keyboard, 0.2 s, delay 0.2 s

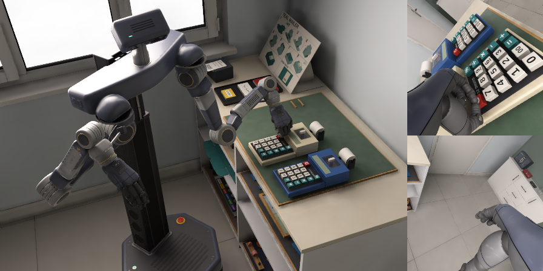R -307 1086 1089, 1 100 0, 80 -1 -59, 96, tips 15 -12 123, 21 106 124, 4 106 125, -13 107 122, -28 104 102. L 250 1355 1679, 14 99 4, -33 1 94, 0, tips 17 -37 106, 19 -51 107, 7 -43 74, -10 -40 66, -22 -39 59. Base. Camera 1406, -4 62 78, 100 7 0

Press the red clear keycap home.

R> a1 L> a1 f1 w1
